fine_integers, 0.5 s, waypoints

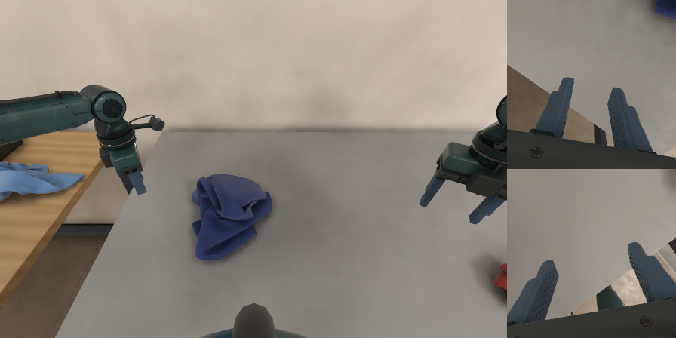R 411 -370 377, 0 0 -100, -50 -87 0, 70. L 536 279 317, 1 -1 -100, -89 -46 0, 36. Base. Head 0 41. Camera 113 1 734, 75 0 -66, 0 -100 0
41085,-37040,37655,-30338,8050,-50,7037,53550,27927,31715,26797,-16257,238,3563,0,0,0,18,7203

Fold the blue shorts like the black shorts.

41091,-37118,37681,-30336,8049,-49,7037,53532,27844,31735,26702,-16376,182,3563,1079,7230,-39,15,7206
